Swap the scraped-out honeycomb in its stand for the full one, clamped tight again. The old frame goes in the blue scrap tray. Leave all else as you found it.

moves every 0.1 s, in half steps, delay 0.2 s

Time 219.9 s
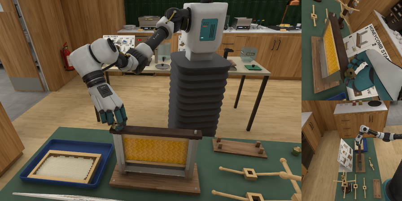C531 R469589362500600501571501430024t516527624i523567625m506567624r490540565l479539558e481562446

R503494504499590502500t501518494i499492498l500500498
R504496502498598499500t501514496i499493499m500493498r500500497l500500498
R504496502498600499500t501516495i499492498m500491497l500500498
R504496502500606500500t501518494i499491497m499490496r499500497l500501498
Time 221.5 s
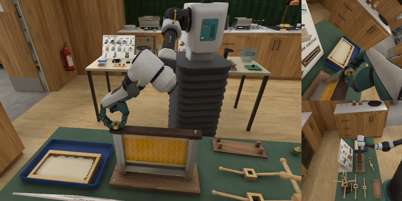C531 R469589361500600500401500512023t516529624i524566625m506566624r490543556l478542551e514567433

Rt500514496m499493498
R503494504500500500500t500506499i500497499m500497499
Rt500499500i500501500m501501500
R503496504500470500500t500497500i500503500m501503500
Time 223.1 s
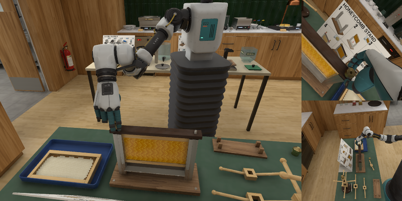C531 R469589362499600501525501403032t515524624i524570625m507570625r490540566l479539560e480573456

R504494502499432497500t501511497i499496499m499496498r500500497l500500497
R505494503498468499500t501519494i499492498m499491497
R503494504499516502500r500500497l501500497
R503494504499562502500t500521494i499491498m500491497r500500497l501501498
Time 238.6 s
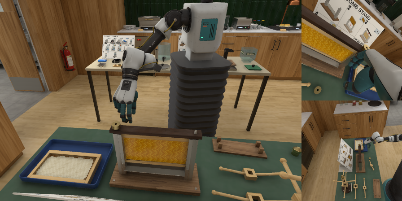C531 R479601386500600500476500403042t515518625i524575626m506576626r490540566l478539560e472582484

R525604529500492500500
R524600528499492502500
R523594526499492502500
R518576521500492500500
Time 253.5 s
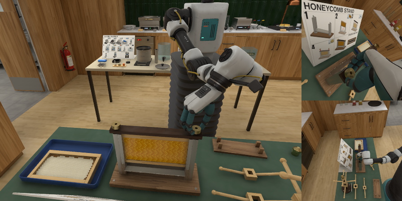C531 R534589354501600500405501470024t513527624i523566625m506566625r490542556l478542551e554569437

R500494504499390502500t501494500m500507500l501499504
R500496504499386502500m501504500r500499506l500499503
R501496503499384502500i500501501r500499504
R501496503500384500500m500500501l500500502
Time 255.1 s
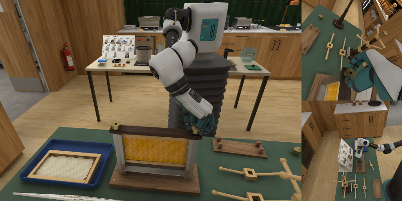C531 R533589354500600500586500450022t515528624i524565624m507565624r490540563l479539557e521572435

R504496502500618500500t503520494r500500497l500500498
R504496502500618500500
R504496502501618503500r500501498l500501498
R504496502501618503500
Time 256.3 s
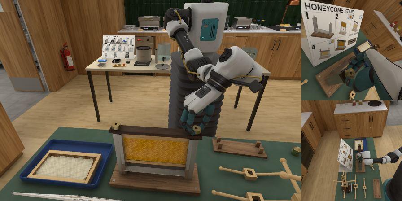C531 R534589354500600500405500469021t513528624i524564625m506565624r490542557l478541551e554569437

R504496502500496500500t502507498i499497499m500497499
R504496502500458500500t500499500i500501500m500501500r500499500
R504496502500416500500t500497500i500503500m500503500r500499500
R503496504500392500500t500496500i500504500m500505500
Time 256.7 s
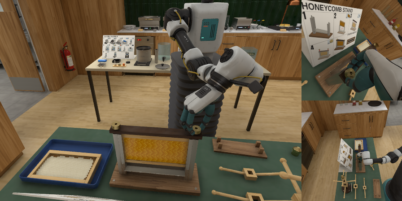C531 R534589354500600500405500470022t514528624i524565625m506565624r490543556l478541551e554569437

R501496503500386500500t500493500i500508500m500507500r500499502l500500502
R499496502499386502500t501494500i500506500m501506500r500499506l500499503
R499496502497386501500t501497500r500499505l501498506
R501496503498382499500m501501500
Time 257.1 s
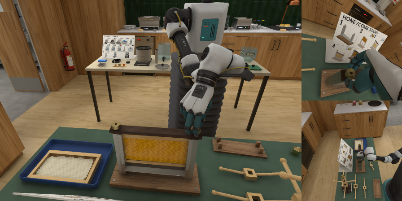C531 R534589354501600500446501416032t514523624i523570625m505571625r490541557l478541551e549580444

R500496504500382500500t501504500i500496500m500496500r500500505l501499505
R501496503500382500500m500496501
R501496503501384498500t500508500i500492500m500492500l500500502
R501496503501386498500t500501500i500500501m499500500
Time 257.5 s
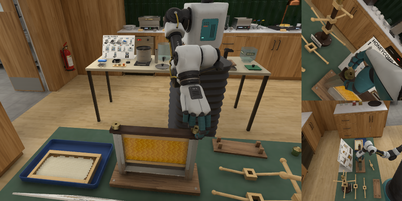C531 R534589354499600500526500403037t515521624i524573625m506573625r490540563l479539558e534582443

R501496503501390498500t501507499i500498500m500498499r500500499l500500499
R501496503499424497500t501514496i499495498m500496498r500500497l500500497
R501494503501472498500t502522494i499489497m500489497l501500497
R503496504501534498500r500500497
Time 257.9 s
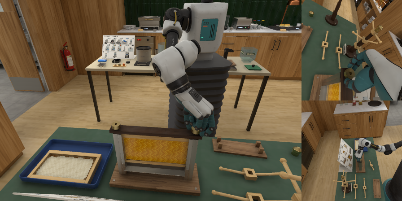C531 R534589354499600500589501454029t515525624i524569626m506569625r490540565l479539559e521571434

R505496503500584500500t500520494i499490498r500500497l501501498
R505496503500612500500l500500498
R504496502500618500500t502521493r500500497l500500498
R504496500501620498500l500500498
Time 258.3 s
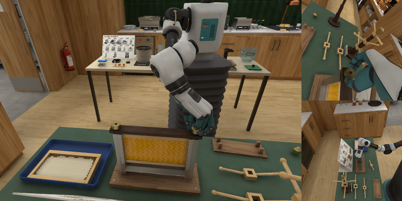C531 R533589354500600500581500442022t515528624i524565625m506565624r490540562l479539556e521574437

R504496500500620500500t504521493m500492497r500501497l500501498
R504496502502618501500
R504496502502618501500
R503496499501618503500t506521494i498491497r499501498l500501498
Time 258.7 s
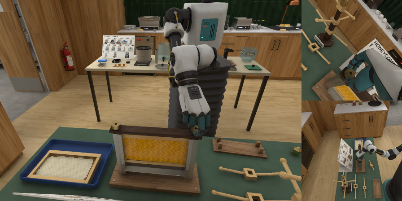C531 R534589354501600500511500401022t514528624i524565625m506565624r490540559l479540553e536583444

R504496500501620503500
R504496500501616503500
R503496499499610502500t505518495i499492498m500493498r500501500
R502496501499578502500t502507498i500497499m500497499
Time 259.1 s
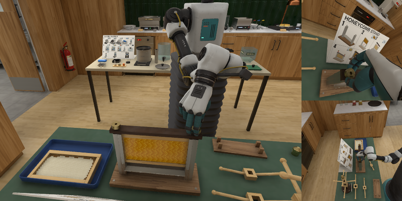C531 R534589354501600500434501425022t514528624i523565625m506565624r490542556l478541551e551578443

Rt500499500i500501500m500501500r500500501
R502496501500476500500t500497500i500503500m500503500r500499500
R504496502500426500500t500495500i500504500m500504500
R503496504499398502500t501492500i500507500m500507500r500499502l501498502
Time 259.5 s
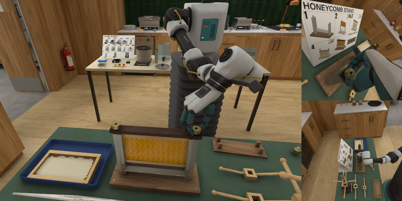C531 R534589354501600500405501470024t514527624i524566625m506566624r490542556l478541551e553569437

R500496504499386502500t501494500r500499506l500498505
R498496504499384502500t501497500m500503500r500499506l500499504
R498496504498384499500l500500503
R501496503498384499500r500500502
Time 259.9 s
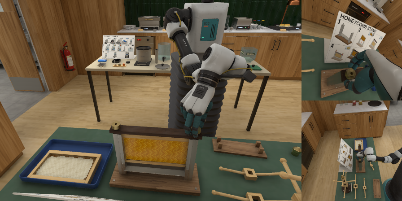C531 R534589354501600500442501418038t515520624i524573625m506573625r490541559l479539553e550579443

R501498503500384500500t500503500i500498500m500499500r500500504l501500504
R501496503500382500500t500505500i500496500m500496500
R501496503500384500500t500506500i500494500m500494500
R501496503501386498500t500510500i500490500m500489500l500500501
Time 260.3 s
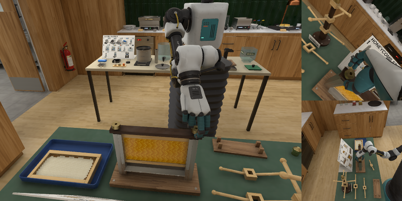C531 R534589354500600500522500403038t515520624i524573625m506574625r490540564l479539557e534583443

R501496503501384498500t500502500i500499500m500500501
R501494503501416498500t500508498i499499499m500500499r500500498l500500498
R501496503501460498500t500516495i499496498m500497497r500500497
R503496504501522498500t501520494i499492498m500493497l501500497
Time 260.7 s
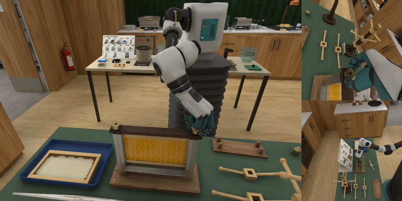C531 R534589354499600499587500451025t516526625i524566625m506566625r490540566l479539560e521572435

R504496502501578498500r500500497
R505496503500610500500t501520494i499490498m500492498r500500497l501501498
R505496503500618500500t502521494r500500497l500500498
R504496500500620500500i498490498m499491498r500500497l500500498
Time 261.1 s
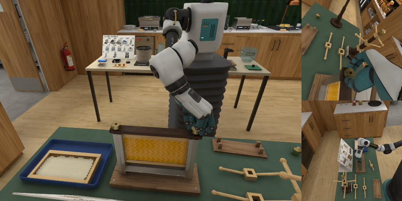C531 R533589354500600500584500445023t515528624i524566625m506566624r490540563l479539557e521574436

R504498500503618499500t505521493i498491497r500500497l500500498
R503498499502618501500
R502498501502620501500r500501498l500501498
R504496502502618501500
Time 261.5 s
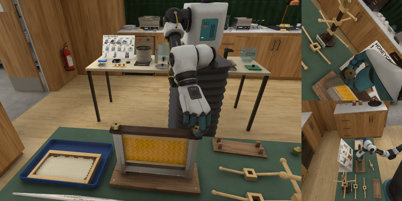C531 R534589354501600500516500401022t514528624i523565625m506565624r490540560l479540554e535583444

R504496500501618503500
R504496500501618503500r499501499l500501499
R504496500501614503500
R502496501499588502500
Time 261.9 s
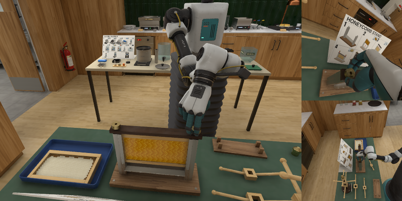C531 R534589354501600500437501422022t515528624i523565625m505565624r490541558l479541552e550579443

R502496501499544502500t505521493r500501499
hold
hold
Rt505520494r500501499
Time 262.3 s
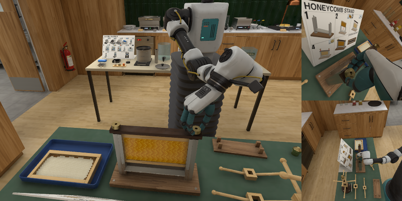C531 R534589354500600500405500470022t514529624i523565625m505565625r490542557l478542551e554569437

Rt502510498i499496499m500496499
R502496501500496500500t499500500i500501500m500501500r500499500
R504496502500460500500t500498500i500502500m500502500r500499500
R504498502500418500500t500496500i500504500m500504500
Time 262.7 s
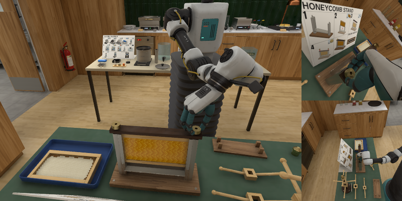C531 R534589354501600500405500470023t514528624i523566625m505566625r490543556l478542551e554569437

R502498505499392502500t501493500i500507500m500507500r500499502l500499501
R499496506499388502500m501507500r500499506l501497503
R498494504497386501500m501504500l500498505
R499494502498384499500t500499500l500499503
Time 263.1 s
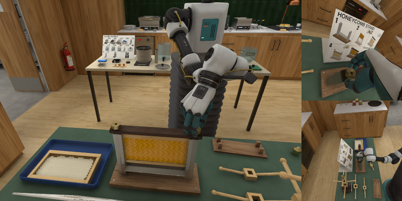C531 R534589354500600500438500422034t514522624i523572625m505572625r490541557l478541552e552577442

R502496501500384500500r500500502l500500502
R502496501500384500500t500505500i501497500m500496500r500500504l501500504
R501496503500382500500
R501496503500384500500t500508500i500492500m500492500
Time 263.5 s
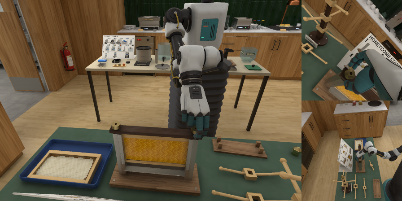C531 R534589354500600500516500401039t515520624i523574625m506574625r490540563l478539556e538583444

R501496503501384498500t500509500i500490500m500490500
R501494503501390498500t500504499i499500500m500499500
R499494502501424498500t500511497i499500500m500499499r500500497l500500498
R500496500501472498500t500519494i499496498m500496497
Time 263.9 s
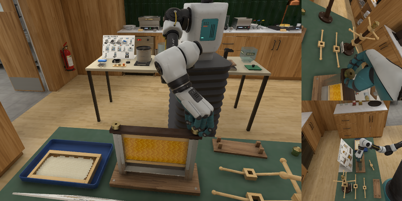C531 R534589354499600500578501437026t516525625i524566625m506566625r490541566l479539559e523575437

R504496502501534498500t501520493i499493498m500494497r500500497l501500497
R505496503501584498500t500522493i499490497m500491497r500500497l501501497
R505496503500610500500i499491498r500500497
R506496501502618501500t502520494r500500497l500500498
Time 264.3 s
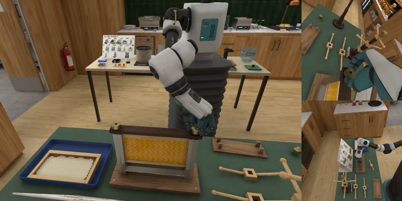C531 R533589354500600499587500450022t516529624i523566625m506566624r490541563l479539557e520570434

R504496500503620499500r500500497l500500498
R504496500501618498500t504521493l500500498
R503496499500620500500t505522493r500501497l500501498
R504496500501620503500
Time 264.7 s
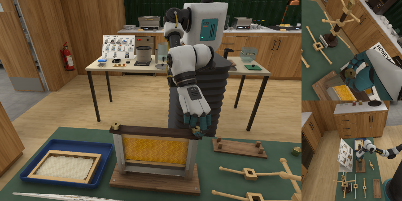C531 R534589354501600500523500403022t514528624i524565625m506566624r490540559l479540554e532582443

R504496500501618503500
R503496499502618501500t505521493r499501499l500501499
R503496499502616501500
R503496499501614503500t505518494i499494498m499493497
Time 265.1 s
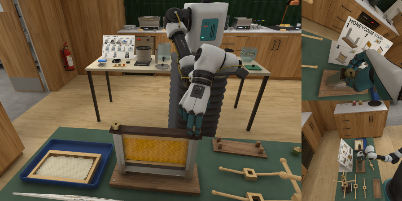C531 R534589354501600500451500413022t514529624i524565625m506566624r490541557l479541552e549581444

R502494501501580503500t502508498i499497499m500497499
R502494501t500499500i500501500m500501500r501499500l500499501
R502496501499476502500t500497500i500503500m501503500
R503496504499426502500t500496500i500505500m500504500
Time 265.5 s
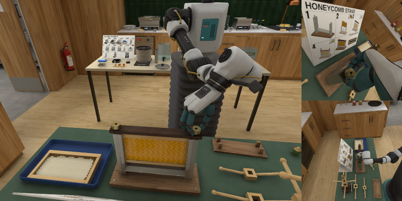C531 R534589354501600500405501469023t514528624i524566625m506566624r490542556l478542551e553570437

R502496505500396500500t501493500i500506500m500507500r500499502l500500502
R500494504500386500500m500505501r500499506l500500503
R499494502499384502500i500503501l501499503
R501496503497384501500l500500502
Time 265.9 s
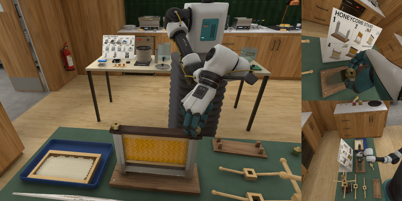C531 R534589354501600500435501424035t514522624i524571625m506572624r491540558l478541553e552577442

R501496503498386499500r500500502l501498503
R501496503500386500500t500503500i500497500m500498500r499500504l501499504
R502494501500384500500t500504500
R501494503500382500500t500501500m500499500
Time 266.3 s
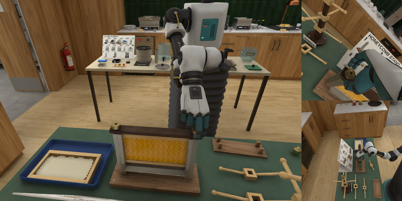C531 R534589354500600500511500401039t515519624i524573626m506574625r491540563l479539557e539583444

R501496503501382498500t500511500i500494500m500489500
R499496502501384498500
R499494502501418498500i500494500m500495500
R501494503501462498500t500502499i500498499m500499499
